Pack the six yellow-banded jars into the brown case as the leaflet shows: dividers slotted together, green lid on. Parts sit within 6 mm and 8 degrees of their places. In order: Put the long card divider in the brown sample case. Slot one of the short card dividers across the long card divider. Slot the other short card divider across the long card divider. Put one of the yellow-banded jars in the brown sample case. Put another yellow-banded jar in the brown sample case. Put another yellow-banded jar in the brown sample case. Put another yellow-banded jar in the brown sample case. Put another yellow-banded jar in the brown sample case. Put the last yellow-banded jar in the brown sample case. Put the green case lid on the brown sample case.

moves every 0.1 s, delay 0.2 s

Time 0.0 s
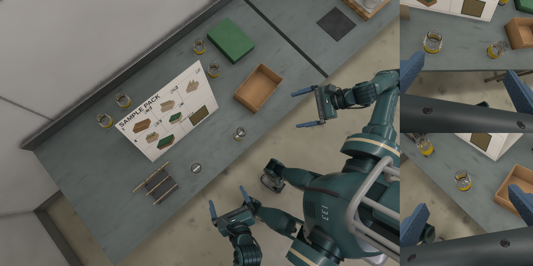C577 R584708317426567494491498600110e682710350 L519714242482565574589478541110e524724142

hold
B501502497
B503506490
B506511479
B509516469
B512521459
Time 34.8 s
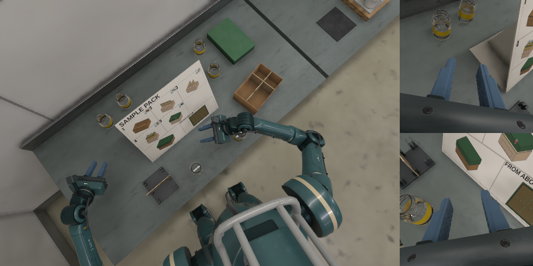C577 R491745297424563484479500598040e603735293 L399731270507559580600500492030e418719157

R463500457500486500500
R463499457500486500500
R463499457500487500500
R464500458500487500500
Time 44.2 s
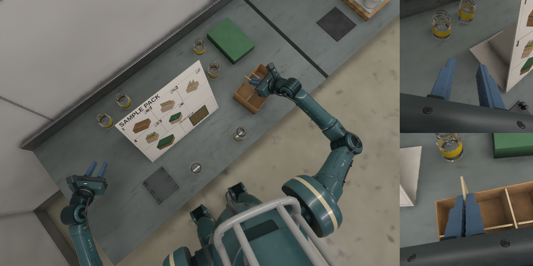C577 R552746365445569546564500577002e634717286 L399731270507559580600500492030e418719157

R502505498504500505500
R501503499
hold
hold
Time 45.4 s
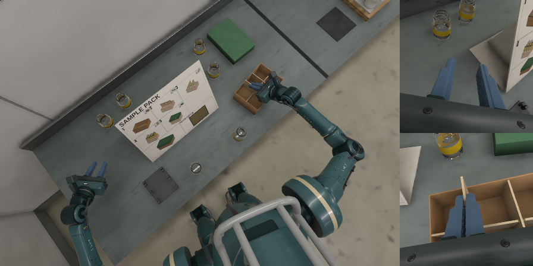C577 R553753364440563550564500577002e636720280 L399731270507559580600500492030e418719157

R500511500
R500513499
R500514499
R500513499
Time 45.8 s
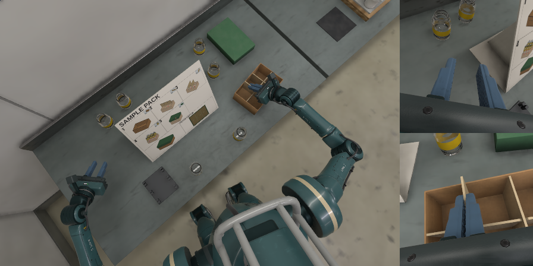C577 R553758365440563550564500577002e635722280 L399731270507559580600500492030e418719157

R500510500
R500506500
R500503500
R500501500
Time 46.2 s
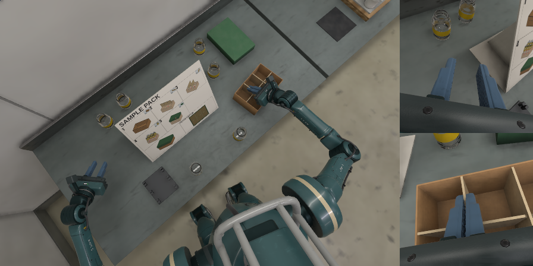C577 R553762364440563550564500577002e634724279 L399731270507559580600500492030e418719157

hold
hold
R500500500500500500514
hold
hold
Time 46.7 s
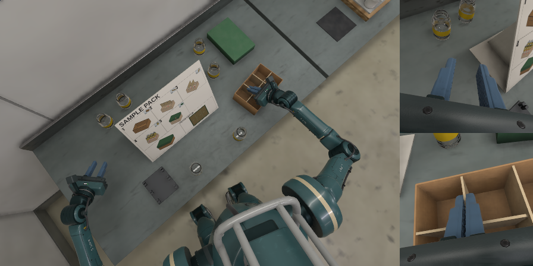C577 R553762364440563550564500577003e634724279 L399731270507559580600500492030e418719157

hold
hold
hold
R500489501500500500540
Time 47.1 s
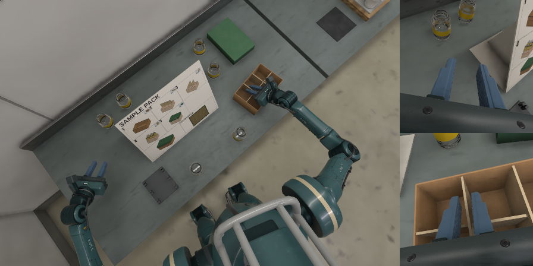C577 R553762364440563550564500577016e634724279 L399731270507559580600500492030e418719157

R499477501500500500540
R494466504500500500540
R488464509500500501538
R476473517501498501500
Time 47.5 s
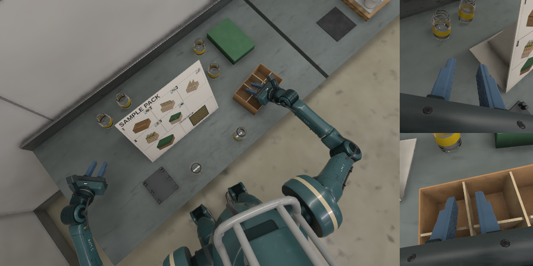C577 R553756365440563550564500577035e635721281 L399731270507559580600500492030e418719157

R465486522501496502500
R460494526502495502500
R460498526502495502500
R462500524502495502500
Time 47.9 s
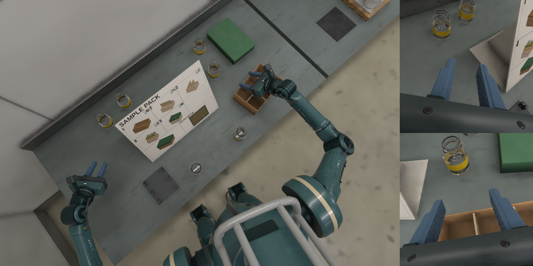C577 R541746372437561548561501579068e622725290 L399731270507559580600500492030e418719157

R465501522502496502500
R473501517501497502500
R482501512501498501500
R491501506
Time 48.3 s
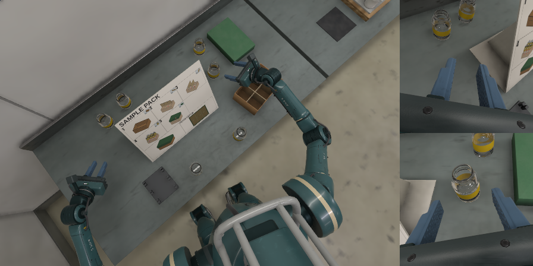C577 R525746382432558545555500583068e606727298 L399731270507559580600500492030e418719157

hold
hold
hold
hold
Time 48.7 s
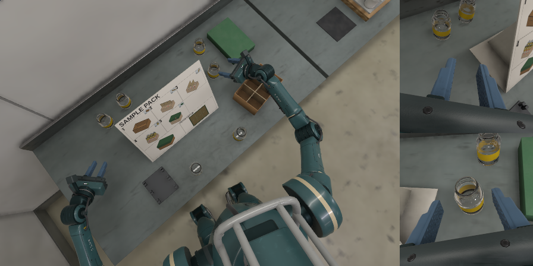C577 R522746384431557544554500584068e603727299 L399731270507559580600500492030e418719157

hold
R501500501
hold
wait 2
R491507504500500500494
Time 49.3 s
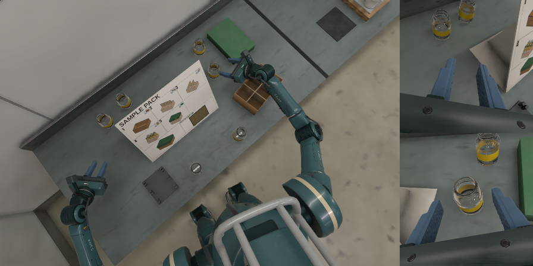C577 R522746384431557545554500584068e603727299 L399731270507559580600500492030e418719157

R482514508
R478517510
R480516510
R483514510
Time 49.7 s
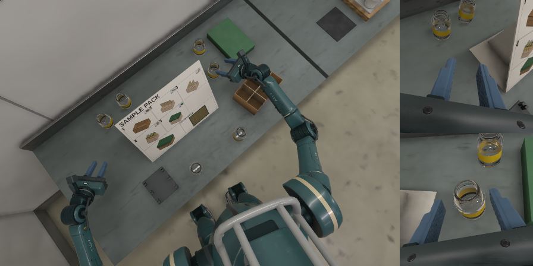C577 R516751387431557544554500584062e596727300 L399731270507559580600500492030e418719157

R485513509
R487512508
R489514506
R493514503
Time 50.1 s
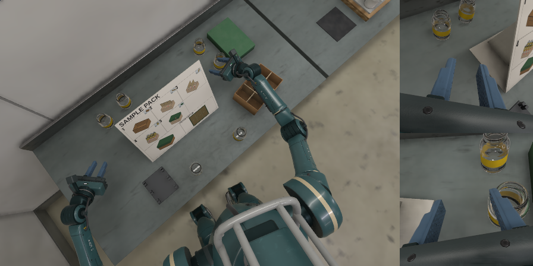C577 R510754391431556546555499584062e587726302 L399731270507559580600500492030e418719157

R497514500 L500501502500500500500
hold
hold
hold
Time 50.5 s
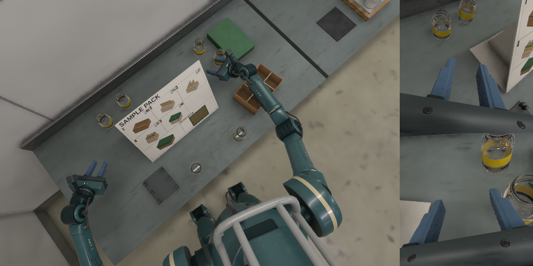C577 R507758392431557545554500584062e584726303 L399731270507559580600500492030e418719157

hold
R500488500
R501476501
R507469504500503500500
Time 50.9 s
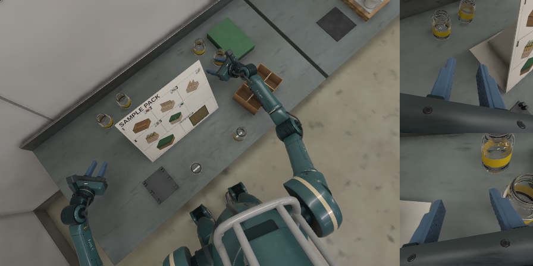C577 R508756392431557545554500584062e584726303 L399731270507559581600500492030e418719157

R515473506500507500500
R521482509501512500500
R525493510501515500500
R526498511501516501500
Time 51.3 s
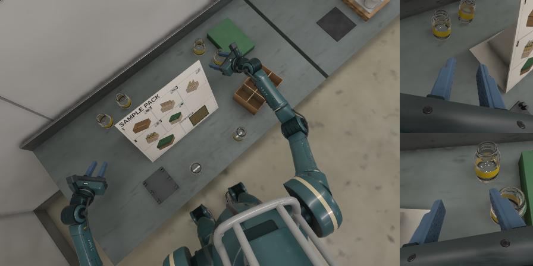C577 R513745395436557551562500578062e590723304 L399731270507559581600500492030e418719157

R526500510501515501500
R520501508500512500500
R513501505500508500500
R506500503
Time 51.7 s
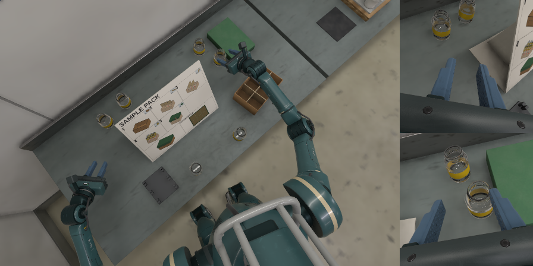C577 R524745399448556564578500563062e595725302 L399731270507559581600500492030e418719157

R503500501500501500500
hold
hold
hold
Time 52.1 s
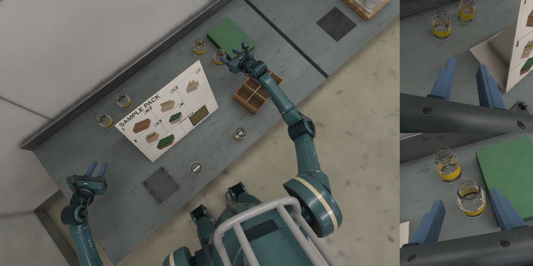C577 R525745400450556566580500560062e596725302 L399731270507559581600500492030e418719157

hold
R499501500
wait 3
R494508506
R489515513
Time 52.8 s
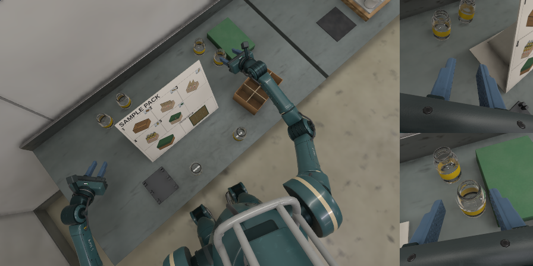C577 R525746400450556566580500561062e596725302 L399731270507559581600500492030e418719157

R487518516
R489516515
R490514513
R490512512
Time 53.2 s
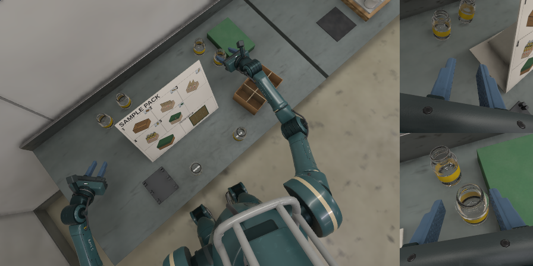C577 R520752406450556566580500561062e586723304 L399731270507559580600500492030e418719157

R491511512
R492510511
R496506507
R499502502
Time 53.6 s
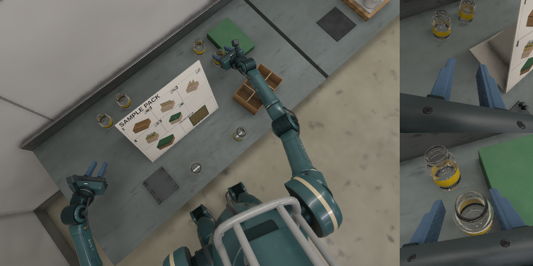C577 R516757411450556566580500560062e576719306 L399731270507559581600500492030e418719157

hold
hold
R500500500500500500460
R500500500500500500460
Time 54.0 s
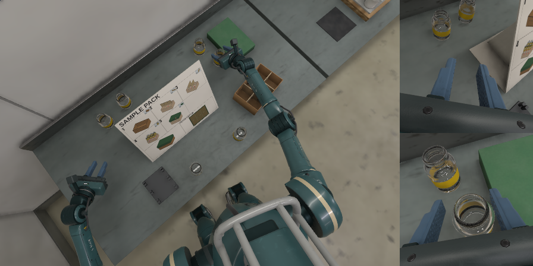C577 R516758411450556566580500560062e574718307 L399731270507559581600500492030e418719157

R500500500500500500460
R500501500500500500460
R500501500500500500490
R500500500500500500490
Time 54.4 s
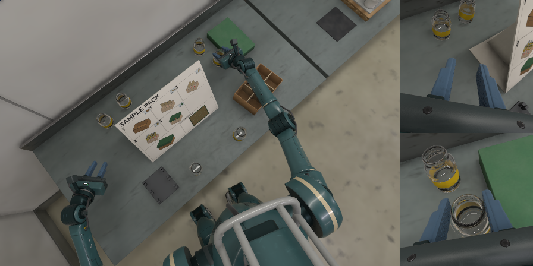C577 R516758411450556566580500560043e574718307 L399731270507559581600500492030e418719157

R500498500500499500490
R500487500500498500500
R500472499500495500500
R505458496500492500500
R512451492500490500500e525494505
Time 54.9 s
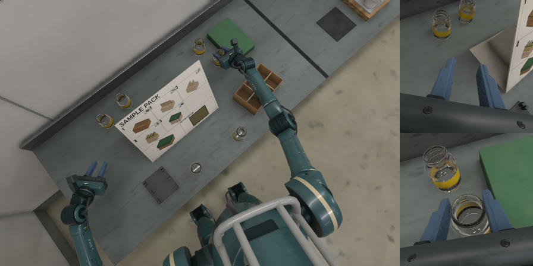C577 R516754411448556565578500562043e577717307 L399731270507559580600500492030e418719157

R523454486500488500500e533498501
R532463481500487500500
R541476476499487500500
R546486473499488500500
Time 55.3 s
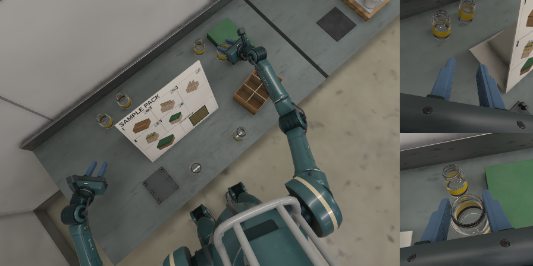C577 R523735406439556556568500574043e590716308 L399731270507559581600500492030e418719157

R549494472499489500500
R550498471500489500500
R550500471500489501500
R549501471499490501500
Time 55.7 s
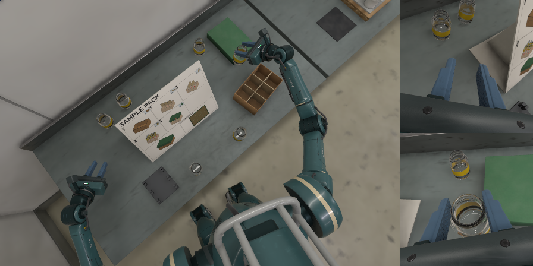C577 R542730395431557545554500584043e611717302 L399731270507559581600500492030e418719157

R550501472499490500500e535498479
R550501472499490500500
R548501472499490500500
R545501474500491500500
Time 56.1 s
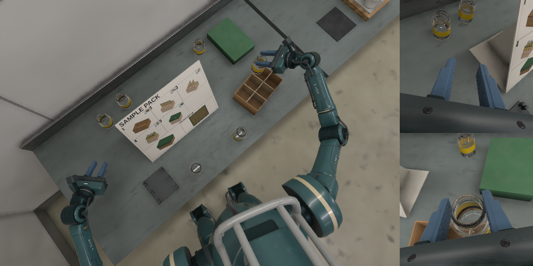C577 R563730383425556534541500591043e627717292 L399731270507559581600500492030e418719157

R536501480500493500500
R524501487500495500500
R513501493
hold
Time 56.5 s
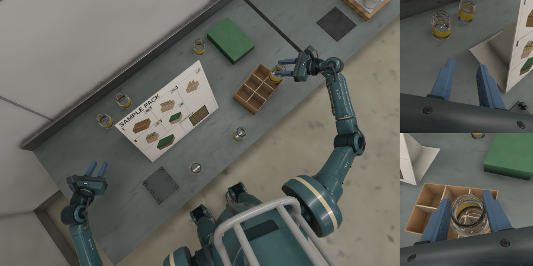C577 R580731374421556526531500595043e636713286 L399731270507559581600500492030e418719157

hold
hold
R493505504500500493500
R487510507500500486500
